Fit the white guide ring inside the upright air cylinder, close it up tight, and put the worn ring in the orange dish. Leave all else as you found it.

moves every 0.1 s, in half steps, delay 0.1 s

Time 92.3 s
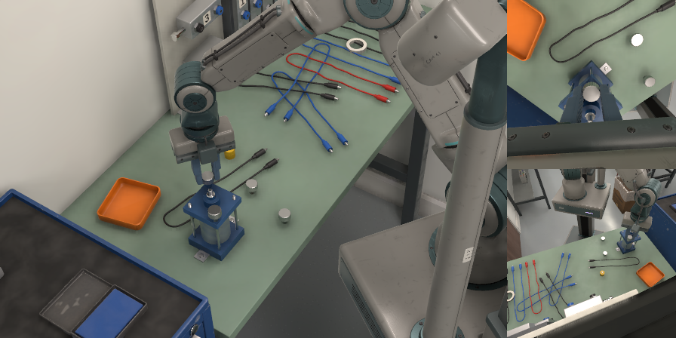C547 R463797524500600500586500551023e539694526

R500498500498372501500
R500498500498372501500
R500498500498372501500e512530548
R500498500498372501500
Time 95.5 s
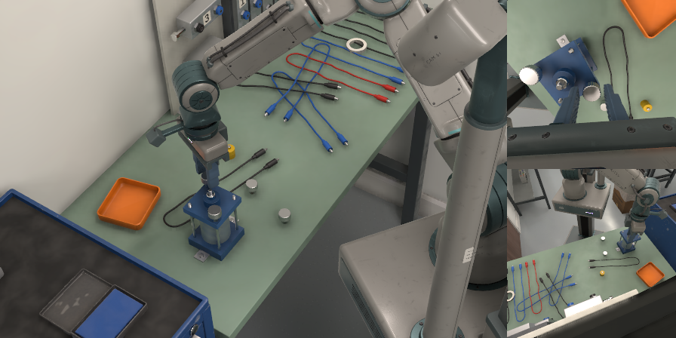C547 R463797524500600500467501594034e541701538

R500498500502628499500
R501500502500628500500
R500500500500628500500
R502500499502628499500e490478460
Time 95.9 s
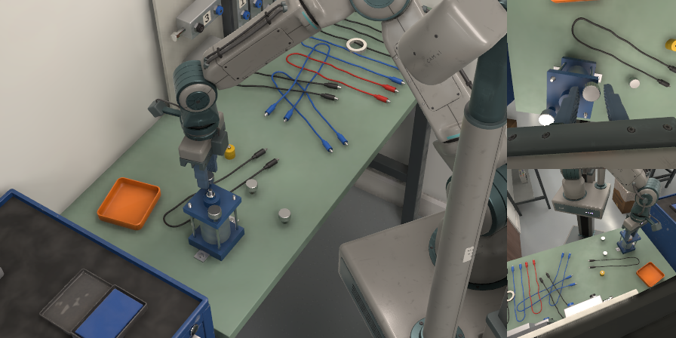C547 R463797524500600500553500585034e539695529

R500498500502628499500
R501500502500628500500
R500500500500628500500
R502500499500628500500
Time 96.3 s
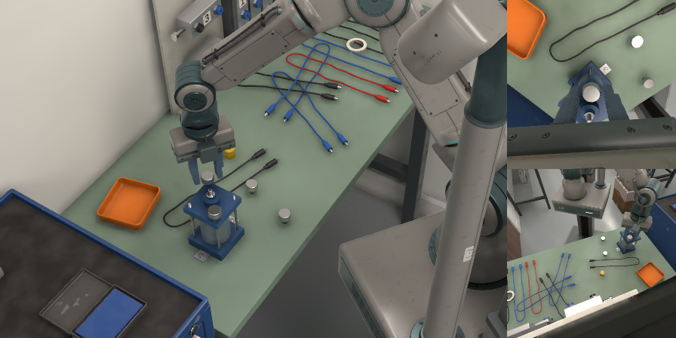C547 R463797524500600500599500511034e537691520

R500500500502628499500e490490465
R500500500502628499500
R500500500500628500500
R500498500500628500500
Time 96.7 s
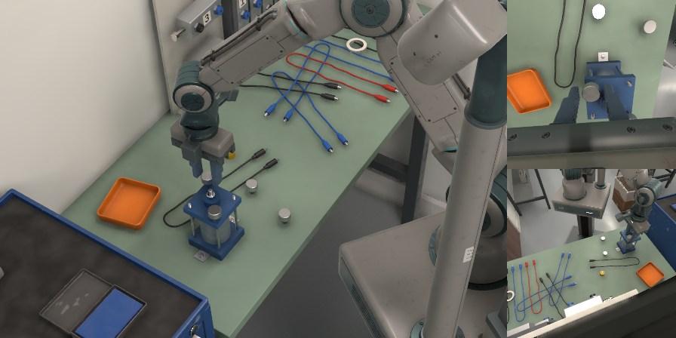C547 R463797524500600500578500438034e536690515

R502498499500620500500
R500500500502578499500
R500500500500532500500
hold
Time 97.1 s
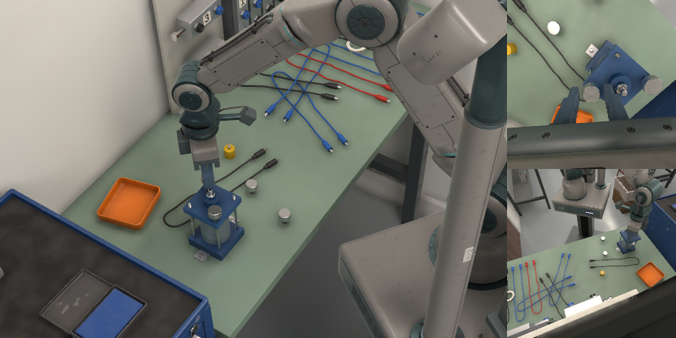C547 R463796524500600500510500401034e534688508

R501500502500500500500
hold
hold
R502500499500450500466
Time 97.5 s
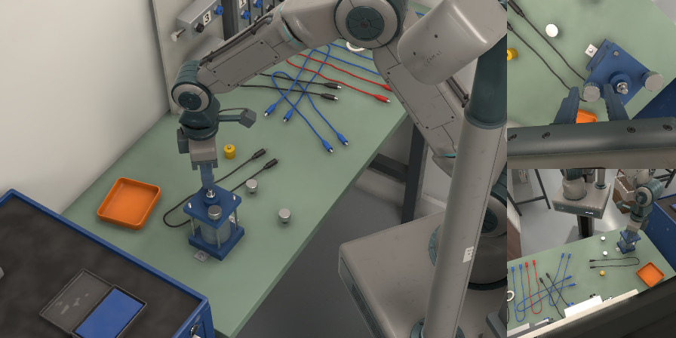C547 R463797524500600500510500400034e534688508

R502500499500400500500e511506532
R502500499500374500500
R502500499498372501500
R502500499498372501500
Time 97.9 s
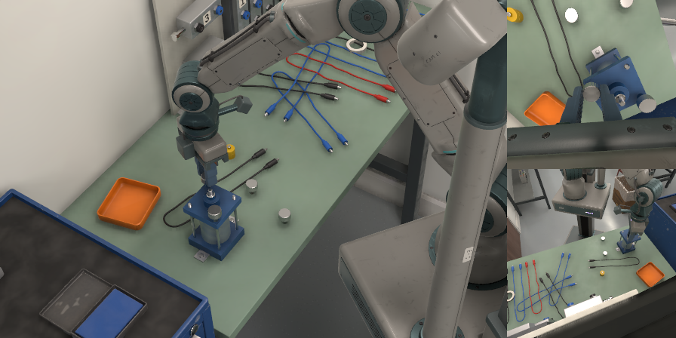C547 R463796524500600500568500427023e536690514

R502500499498370501500
R500500500500370500500e510514544
R500500500500372500500
R500500500497372499500
